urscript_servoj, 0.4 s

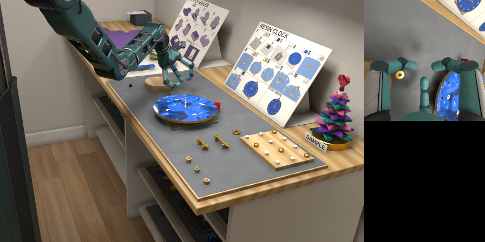R joints -60 36 71 -1 -67 130, 437 471 902, 53 -10 -84, 11 -97 19, 34, tips 0 -25 137, 22 13 136, -22 12 136. Torso joints 687. Base. Camera 320 -984 1467, 7 89 -45, 100 -6 4
servoj([-1.0544, 0.6308, 1.2379, -0.0229, -1.1744, 2.2621])
rq_move(197)
set_thumb([0.000, -0.025, 0.137])
set_index([0.022, 0.013, 0.136])
set_middle([-0.022, 0.012, 0.136])
set_torso([0.687])
set_base([0.000, 0.000, 0.0000])

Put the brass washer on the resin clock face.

servoj([-0.9923, 0.7263, 1.1082, 0.1671, -1.1699, 2.7021])
set_index([0.022, 0.012, 0.137])
set_middle([-0.021, 0.013, 0.137])
